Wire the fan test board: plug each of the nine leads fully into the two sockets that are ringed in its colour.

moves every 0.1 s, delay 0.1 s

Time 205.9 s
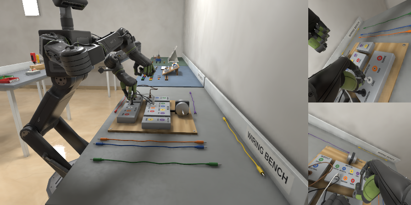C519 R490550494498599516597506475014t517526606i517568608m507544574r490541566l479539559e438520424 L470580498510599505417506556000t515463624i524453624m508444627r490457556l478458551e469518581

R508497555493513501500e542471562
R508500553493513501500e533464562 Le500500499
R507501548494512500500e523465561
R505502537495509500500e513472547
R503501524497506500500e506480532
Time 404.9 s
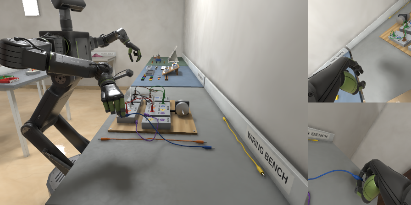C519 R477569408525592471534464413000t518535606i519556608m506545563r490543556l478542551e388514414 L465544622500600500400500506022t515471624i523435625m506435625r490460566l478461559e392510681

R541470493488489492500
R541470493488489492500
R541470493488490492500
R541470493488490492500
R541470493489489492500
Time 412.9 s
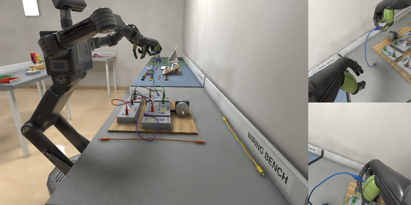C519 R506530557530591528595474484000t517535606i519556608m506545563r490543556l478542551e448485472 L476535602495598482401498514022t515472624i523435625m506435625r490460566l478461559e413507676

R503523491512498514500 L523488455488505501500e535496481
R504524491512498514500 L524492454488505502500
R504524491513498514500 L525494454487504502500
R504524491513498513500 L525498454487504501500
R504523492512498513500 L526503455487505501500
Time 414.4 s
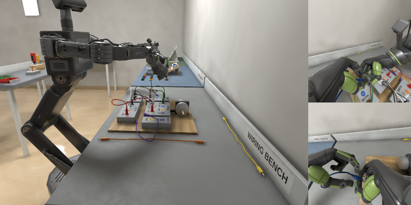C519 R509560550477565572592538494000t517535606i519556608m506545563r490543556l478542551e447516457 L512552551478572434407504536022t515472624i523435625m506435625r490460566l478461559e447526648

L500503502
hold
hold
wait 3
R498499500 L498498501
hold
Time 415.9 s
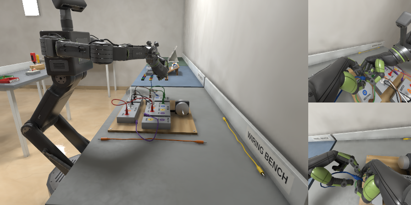C519 R509561550477565572592539494000t517535606i519556608m506545563r490543556l478542551e447516457 L512555553480571433406506534022t515472624i523435625m506435625r490460566l478461559e446527649

L497501498498498499500
hold
hold
hold
Lt500495500i500505500m500505500
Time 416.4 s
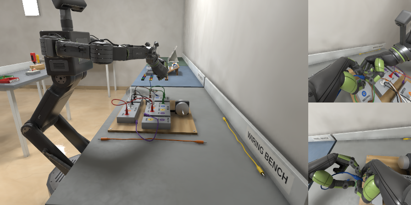C519 R509561550477565572592539494000t517535606i519556608m506545563r490543556l478542551e447516457 L511556552483570430405508531022t515472624i523435625m506435625r490460566l478461559e445528650

hold
Lt500495500i500506500m500505500
Lt500496500i500506500m500505500
Lt500496500i500506500m500505500
Lt500496500i500506500m500505500
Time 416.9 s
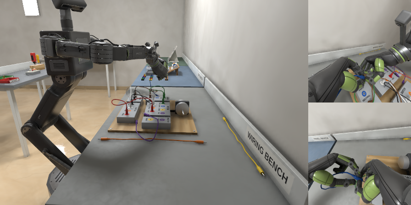C519 R509561550477565572592539494000t517535606i519556608m506545563r490543556l478542551e447516457 L511556552483570430405508531010t515466624i524441626m506440625r490460566l478461559e445528650

Lt500499500i500501499m500505500
Lt500501500m500505500
Lt501494498i499505498m500502498
Lt501488496i499508498m499504497r500499498l501500498
Lt501485496i498509498m499505497r500500497
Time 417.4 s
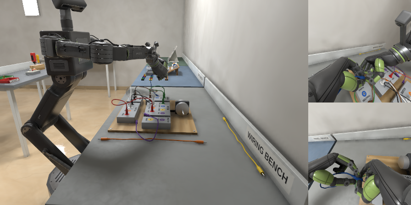C519 R509561550477565572592539495000t517535606i519555608m506545563r490543556l478542551e447516457 L511556552483570430405508531006t515465625i524444625m506446626r490460566l478461559e445528650

Ll501500497
Lr500500497
Li498509497r500500497l501500498
Lm500505498r500500497l500500498
Rt501506498i501494496
Rt500501499i500498499 Lt502487496r500500497l500500498
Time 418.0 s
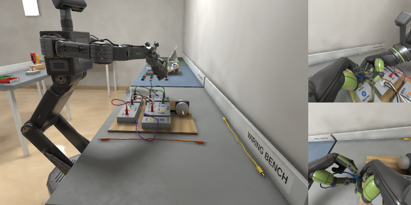C519 R509561550477565572592539494000t517535606i519555608m506545563r490543556l478542551e447516457 L511556552483569430405508531002t515463625i524445626m506447625r491460561l479461555e445528650

Rt500498500i500501500
Rt500496501i500503500 Li498509497r500499498l500499498
Rt500493500i499508500m500500501r500499501l500500501
Rt500491500i499512499m500499505r500498503l500498503
Rt500495500i499509500m500498507r500497504l501498505 Lt502486495m500505497r499499499l500499499
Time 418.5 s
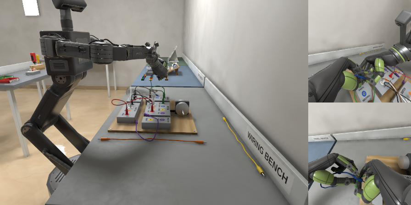C519 R509561550477565572592539494006t517530607i518559608m506545563r490543556l478542551e447516457 L511556552483570430405508531002t514463625i524446626m506447625r491459558l479460552e445528650

Rt500499500i499504500m500499507r500499506l501498506
R499499499m500500506r500499504
R499498497m500501504 Lr500499499l500499499
R500496494r500500502l500500502
R500494490m500500501r500500502 L498499499501500499500
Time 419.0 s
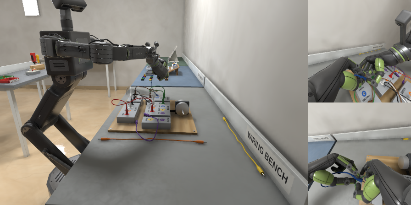C519 R509561549477565572592539494014t517526606i517568608m506543573r490540563l478540558e447516457 L511556552483570430405508531002t514463624i525446626m506447625r490458557l478459551e445528650

R501492486m500500501r500500502 L498499498502501498500
R501492482500499499500r500500502 L498501496505503497500
R501492479500499497500e493497488 L497503494508505495500
R501492473499498493500l501499501e490496483 L497505492511506493500
R500493468498497490500e486497478 L497506491513507491500
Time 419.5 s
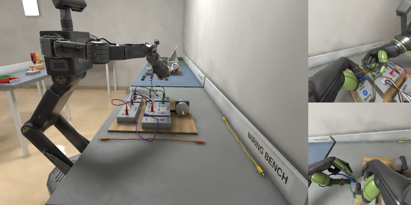C519 R510557541478566572593537495014t517526606i517568608m506544574r490540566l478540559e444515452 L511557551483575436407510536002t514463624i525446626m506447625r490458556l478458551e446527648

R499497464497497489500 L495508491514508491500e510492489
R499496463497497487500 L495505490514508491500
R499499462497496486500 L496506490514507491500
R498505461497496487500 L495509491514507491500
R498504462497497487500 L495507491514508491500
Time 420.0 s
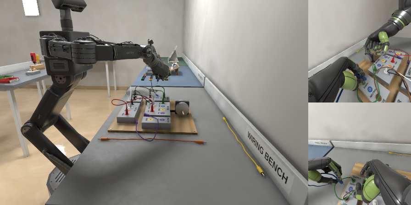C519 R511556522489573567599515500014t517526606i517568608m506544574r490540566l479539560e434515438 L509562547490591459415514551002t514463624i525446626m506447625r490458556l478458551e451523643

R497505463497497486500 L496507492514508491500
R497506463497496486500 L496509493514508491500
R497508463497496487500 L496509493514508491500
R497508463497496487500 L496510494514507492500
R497509463497496486500 L496511495513507492500
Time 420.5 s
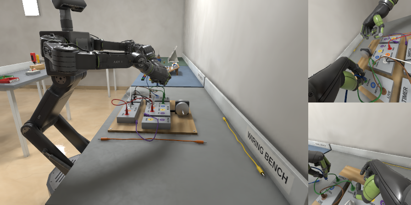C519 R511560501504578563599490506014t517526606i517568608m506544574r490540566l479539560e420520427 L508567543502599486427511567002t514463624i525446626m506447625r490458556l478458551e455519635

R497508464497496486500 L496513496510506493500
R497508465497497487500 L497516498507504495500
R497507466497497487500 L498518500504502497500
R497505469497496488500 L499518501502501499500
R498503478498497491500 L499514501
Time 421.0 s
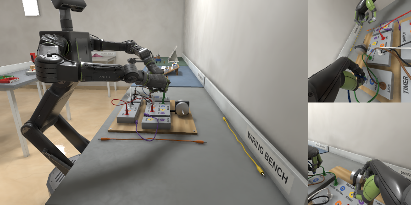C519 R511565480520578560593466513014t517526606i517568608m506544574r490540566l479539560e408528422 L508576542512599502434506575002t514463624i525446626m506447625r490458556l478458551e457521630

R499502487498498495500 L500508501e501501497
R499500495499499498500
hold
L498499501
hold
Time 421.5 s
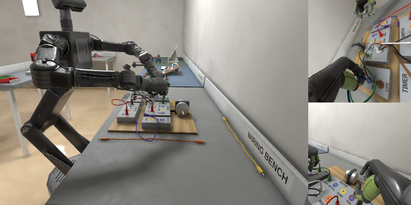C519 R511566473525577559589458517014t517526606i517568608m506544574r490540566l479539560e405532422 L508580542512599503435506575002t514463624i525446626m506447625r490458556l478458551e458522629

L499499501
hold
R499499503 L500499502
hold
L500499502
hold
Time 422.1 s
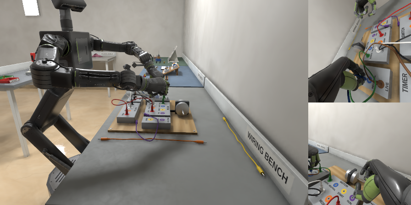C519 R511566474525577559589459517014t517526606i517568608m506544574r490540566l479539560e405532422 L508580542512599502435506575002t514463624i525446626m506447625r490458556l478458551e458522630

hold
L499498501498500501500
L499498502496500502500
L499500503496500503500
L499502503496500503500
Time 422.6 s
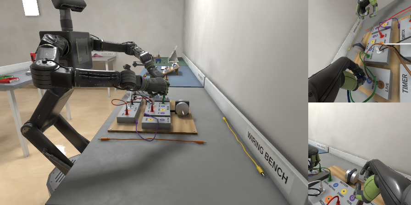C519 R511566474525577559589458517014t517526606i517568608m506544574r490540566l479539560e405532422 L508580542510600499434507575002t514463624i525446626m506447625r490458556l478458551e457522630

L499504501497500502500
L498504500
L497502498
L497500496
L496500494
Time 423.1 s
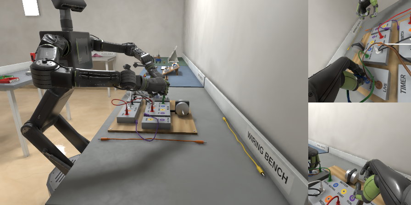C519 R511566474525577559589458517014t517526606i517568608m506544574r490540566l479539560e405532422 L507582542507600496434508575002t514463624i525446626m506447625r490458556l478458551e457524631

L495499494
L495499494
L496499495
L498498499
L501498504
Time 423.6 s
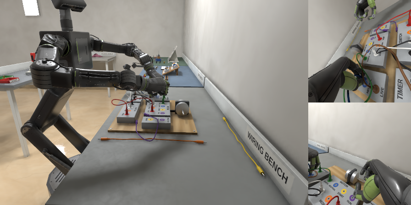C519 R511566473525577559589458517014t517526606i517568608m506544574r490540566l479539560e405532422 L506582538507600496434508575002t514463624i525446626m506447625r490458556l478458551e457525629

L503498509
L503499510
L503500508
L502502506
L500504504
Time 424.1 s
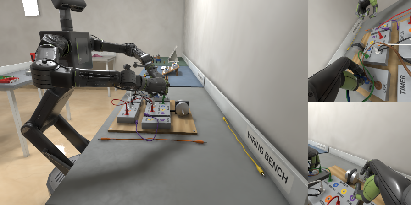C519 R511566474525577559589458517014t517526606i517568608m506544574r490540566l479539560e405532422 L507582542507600496434508575002t514463624i525446626m506447625r490458556l478458551e457525631

L499505502
L499504501500500501500
L499504501t502486495i497510496r500499499
Lt502484494m500507497
Lt502482494i497511496
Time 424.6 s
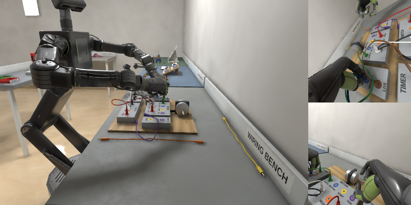C519 R510566474525577559589458517014t517526606i517568608m506544574r490540566l479539560e405532422 L508584542507600496434508575001t514463624i524446626m506447624r490457556l478458551e456526631

Lt503481493i497511496m499508497
hold
hold
L498503502
L498504502501500500500
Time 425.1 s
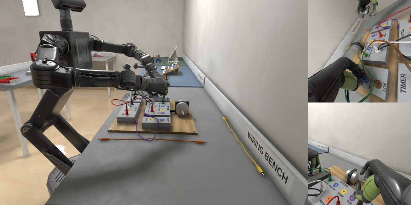C519 R511566474525577559589458517014t517526606i517568608m506544574r490540566l479539560e405532422 L508584542507600496434508575000t514462624i524446626m505449625r490457555l478458551e456526631

L498507502
L497509502501500501500
L498509503
L497511503
L497513504501499502500
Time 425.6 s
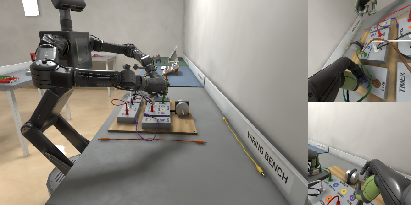C519 R510566474525577559589458517014t517526606i517568608m506544574r490540566l479539560e405532422 L507586542507600496434507575000t514461624i524445626m505449624r490457555l478458551e456526631

L497514504
L498514504
R501499501 L498514503502500501500
L498511502
hold
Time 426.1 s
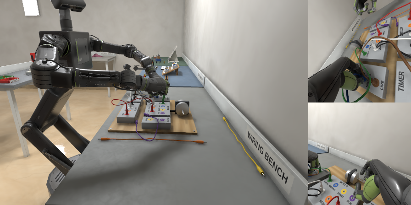C519 R511566474525577559589458517014t517526606i517568608m506544574r490540566l479539560e405532422 L507587543506600497434506575000t513459623i525445627m505450624r490457555l478458551e456527630

hold
hold
L497511503
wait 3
Lt503487495i497511496m500502498r500500501l500500501
L497510503t503497499i498503498m501495500r500502503l500500503
L497509503t502508501i500494499m501487502r500502506l500501505
L498507502t502513501i499490499m501486502r500502509l501502504
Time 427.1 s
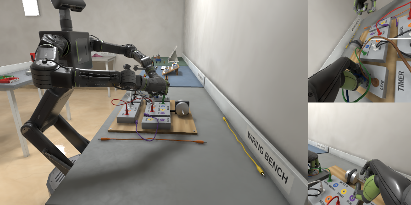C519 R511566474525577559589458517014t517526606i517568608m506544574r490540566l479539560e405532422 L507588543506600497434506575000t513459623i525444627m505449623r490458557l478458552e456527630

L498503501t501514501i499491499m501485503l500501503
L498498500t500508501i499494499m501489502l500500503
L499495500t500502501i499498500m500497501l500501503
L499494500t500499500i500501500m500501500l501501504
L500493500l501502505
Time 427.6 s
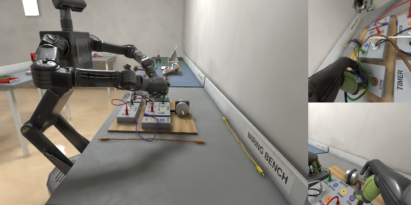C519 R511566474525577559589458517014t517526606i517568608m506544574r490540566l479539560e405532422 L507589543505600498434505575026t515473625i524433625m506432626r490460566l478460558e456528630

L500492500m500502499l501501504e502494498
L501489500499500499500l501500500e501492501
L500487500
L500489501499500499500
L500492501499500499500l500500499
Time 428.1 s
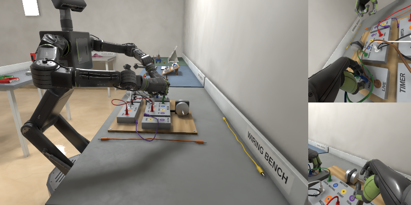C519 R511566473525577559589458517014t517526606i517568608m506544574r490540566l479539560e405532422 L507584542506600497434506575022t515471624i524435625m506434625r490460566l479461561e457525630

L500495501
hold
hold
hold
R499494501 L499494501
R498488501 L498488501
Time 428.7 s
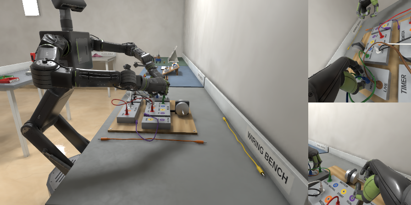C519 R511566474525577559589458517014t517526606i517568608m506544574r490540566l479539560e405532422 L508582542507600496434507575022t515471624i524435625m506434625r490460566l479461560e457524631

R498482501 L499480502
R499478501e500487497 L499474501
R499480501 L498471501
R499485501 L498472501
L499479501
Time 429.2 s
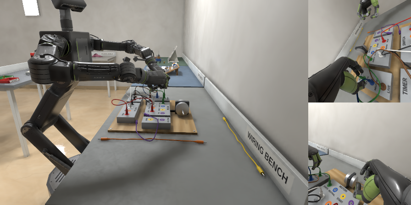C519 R511558473525577559589458517014t517526606i517568608m506544574r490540566l479539560e405527420 L507572542507600496434507575022t515471624i524435625m506434625r490460566l479461560e457519632

L499486501
hold
L499497501
hold
hold
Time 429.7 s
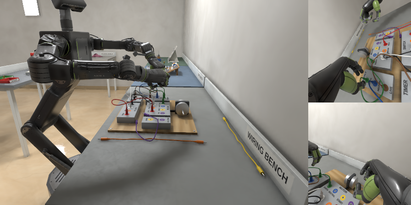C519 R511556473525577559589459517014t517526606i517568608m506544574r490540566l479539560e405527420 L508565542507600496434507574022t515471624i524435625m506434625r490460566l479461560e457516632

R499498501
Lt500503501i500496501m500502499
Lt499514502i498484503m499513489
Lt499528502i497470502m499521472
Lt500535498i494467498m500518459
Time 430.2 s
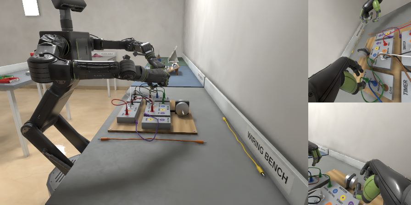C519 R511556473525577559589459517014t517526606i517568608m506544574r490540566l479539560e405527420 L508565542507600496434507574027t515475625i524429627m506439622r490460566l479461560e457516632

Lt501528496i495476495m501508467
Li494489496m501500480
Lm500500491
Lm500501495
Lm500501497
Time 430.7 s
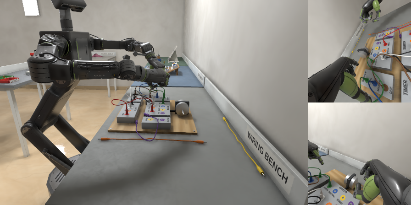C519 R511556473525577559589458517014t517526606i517568608m506544574r490540566l479539560e405527420 L508565542507600496434507574072t515512623i516395624m506456577r490460566l479461560e457516632

hold
Rt501498503i500503505m500500503
Rt501489513i500514515m499503520
Rt501476518i502527517m498524542
Rt498469513i504531510m499547544
Rt498474504i505522501m501551529
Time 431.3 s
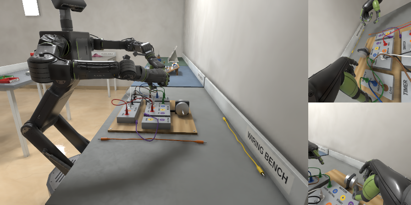C519 R511556473525577559589458517034t518515619i517583623m505547596r490540566l479539560e405527420 L508565542507600496434507574072t515513623i515395624m506457574r490460566l479461560e457516632

Rt498485499i505510499m502538509
Rt499493498m501522501
hold
hold
hold
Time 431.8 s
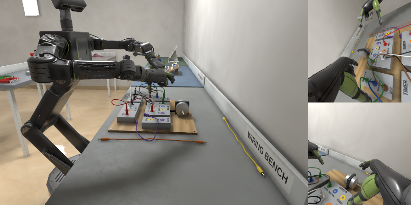C519 R511556473525577559589458517096t516489623i523606624m506605625r490540566l479539560e405527420 L508565542507600496434507574072t515513623i515395624m506457574r490460566l479461560e457516632

R499498505500501500500t499510502i500493501m500493500 L500500504500502500500t500489502i500510502
R499498508501502501500t499519502i500485501m500487501 L501500509500503500500t500483500i500518497
R500497513502504502500i500486500m500487500 L502501515500504500500t500484498i500517496e496499509
R501497518502506503500t500512500i500489500m500488500 L502502520500506500500t500488493i500514487e494499513
R501496521502507504500t500511500i500488500m500488500 L503503523501508500500t500488485i501512486
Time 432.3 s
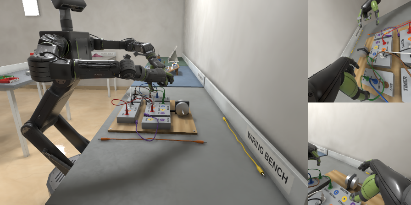C519 R511556476525576559591460513074t515504625i523592625m506595625r490540566l479539560e405525420 L508566545506600496437507577048t516497623i515412622m506457574r490460566l479461560e456516635

R500497522503507504500t500512500i500487500m500488500 L503504524501508501500t500490486i501510489
R500496521503507504500t500511500i500488500m500488500 L503504524501508501500t501489490i502509495
R500497521503506504500t500509500i500488500m500488500 L503505524501508500500t501489496i501509499
R501497522503506504500t500509500i500488500m500488500 L503507523500508500500t501491498i501506499
R501497522503507504500t500509500i500495500m500489500 L503508522500508501500t501492499i500505500
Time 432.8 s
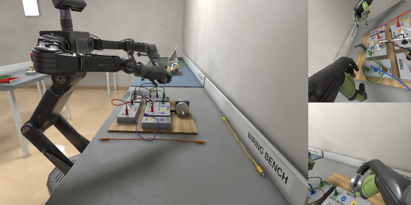C519 R512555487527576560594466500040t515519625i523574625m506576625r490540566l479539560e409519421 L510568558505600497449505586022t516480607i517429608m506457574r490460566l479461560e452518642

R501496521503508504500t500503500i500495500m500495500 L503509522501508501500t499502499i500502499l500500499
R500496521504507504500t500501500i500499500m500499500 L502510521501508501500t500502500i500502500
R500497521504507504500t501504498i500496499m500498499l500500499 L502512520501508500500t500499500
R501497521503507504500t500501500i500499500m501500500 L502514519501508500500t501497500
R501496521503507504500t501506498i500497499m500497499r500500499 L502516517501508501500t501496500i500501500
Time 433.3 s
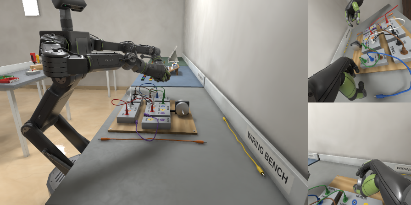C519 R513554499529574561596474486024t515527624i523566625m506567625r490540566l479539560e415524425 L512574569503600497463504593016t517476607i517433608m506457574r490460566l479461559e449522645

R501496521503507504500t501511498i500495499m500495499r500500497l500500498e515504510 L502517515501508501500t500498499i500504499m500500499
R500497521503507504500t501516496i499493498m499492498l501500497 L501519513501508500500t500498500i500501500m500499500e501509496
R500497521503507504500t501511497r500500497 L501519512501508500500t500498499i500503499m500500499e501509495
R500497521503506504500t499491502i501505501m500504501r500500502l500500502 L501520510501508501500t500500501i500499500m500500501e502510492
R500497521503506504500i501507502m501506502r500500502l500500502 L501521508501507501500e502511491
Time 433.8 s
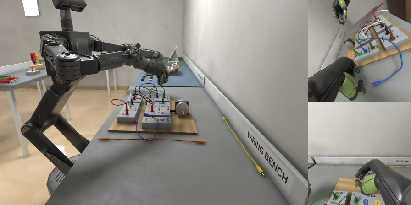C519 R514552510531573561595483472002t516542621i523558623m506559623r490540563l479539557e423527431 L513584577501600499477502597011t517472606i518435607m506456574r490460566l479461559e449528644

R500496521503507504500 L500520506501506500500e503510491
R500497521503507504500r500500501l500500501 L500518505501506500500e502509491
R500497520502506504500t500498501r500500501 L499515504e503508492
R501497518502505503500 L499512501500502500500e501506494
R500497513502504502500 L499508500
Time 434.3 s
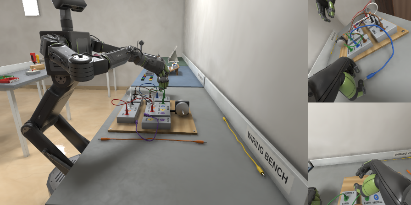C519 R514551520533572561592491461021t515529624i524565625m507565625r490540565l479539559e432529439 L514595581500600500488500599011t517472607i518435607m506457574r490460566l479461559e450533640

R499498508501503502500 L499504500
R499499504 L499501500
hold
hold
hold
hold
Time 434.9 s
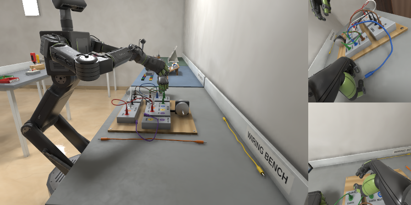C519 R515551526533572561590495456022t515528625i524565625m507565625r490540566l479539559e435530443 L514598581500600500489500599011t517472607i518435607m506457574r490460566l479461559e450534640

hold
R499499499 L499498499
hold
R499499499
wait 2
L497501499
L496504499
L494508500
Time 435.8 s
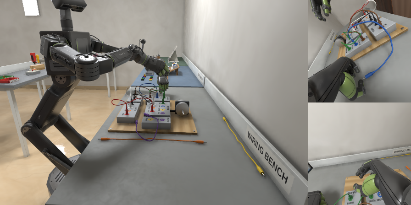C519 R515551525533572561590495456022t515528625i524565625m507565625r490540566l479539559e435530442 L514598580500600500489500599011t517472607i518435607m506457574r490460566l479461559e450534640

L492510499
L492511499500501500500
L494511499
L497509499
L498508499
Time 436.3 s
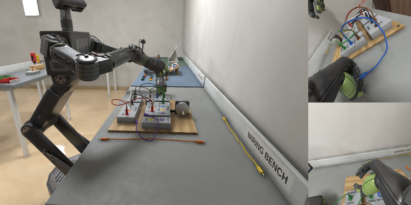C519 R515551525533572561590495456022t515528625i524565625m507565625r490540566l479539559e435530442 L511604580500600500490500599011t517472607i518435607m506457574r490460566l479461559e449537640

L498505500
L499502500
hold
hold
hold
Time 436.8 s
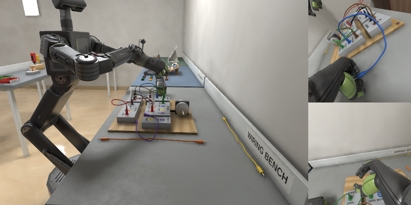C519 R515551525533572561590495456022t515528625i524565625m507565625r490540566l479539559e435530443 L511607580500600500490500599011t517472606i518435607m506457574r490460566l479461559e449538639

R499499500 Lt500495500i500504501
hold
Li500504500
Li500505500
Lt500499500
L498501501t500502500i500504500
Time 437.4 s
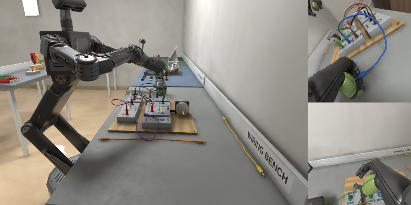C519 R515551525533572561590495456022t515528625i524565625m507565625r490540566l479539559e435530443 L511607580500600499490501599003t517467606i518440607m506457574r490460566l479461559e449539639

Lt500504500i500504500
Lt500500499i500501500
Lt501495498i501504498m500500498r500500499l500500499
Lt501490496i501506496m500500497r500500497l501500497
L498499501t501490496i501508496m500500497
